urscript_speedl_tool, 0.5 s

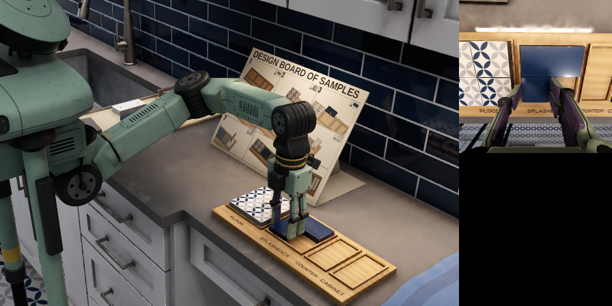R 142 725 1080, 1 100 0, 63 -1 -77, 49. Base. Camera 1681, 1 46 89, 100 -3 0

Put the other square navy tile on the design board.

speedl(in_tool([0.000, 0.000, -0.007, 0.00, 0.00, 0.00]), a=5)
rq_move(119)
set_base([0.000, 0.000, 0.000])
